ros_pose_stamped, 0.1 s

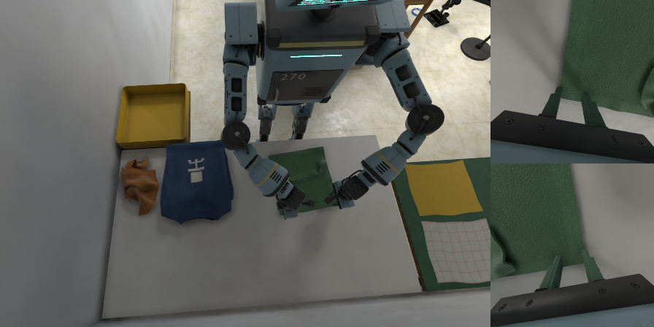R 532 -78 46, 0 1 -100, 99 12 0, 37. L 501 154 46, -1 0 -100, -99 -12 1, 37. Base. Camera 712 -270 1114, -35 2 -94, 5 100 1
right_pose: {position: {x: 0.5322, y: -0.0775, z: 0.0457}, orientation: {x: -0.664, y: -0.748, z: -0.001, w: 0.004}}
right_gripper: {position: 0.0368}
left_pose: {position: {x: 0.5013, y: 0.1539, z: 0.0461}, orientation: {x: 0.748, y: -0.663, z: -0.001, w: 0.003}}
left_gripper: {position: 0.0370}
base: {forward: 0.0000, left: 0.0000, turn_left: 0.000}

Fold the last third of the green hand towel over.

right_pose: {position: {x: 0.5342, y: -0.0774, z: 0.0437}, orientation: {x: -0.664, y: -0.748, z: -0.001, w: 0.004}}
left_pose: {position: {x: 0.5033, y: 0.1541, z: 0.0431}, orientation: {x: 0.749, y: -0.663, z: -0.001, w: 0.003}}
base: {forward: 0.0000, left: -0.0001, turn_left: 0.000}
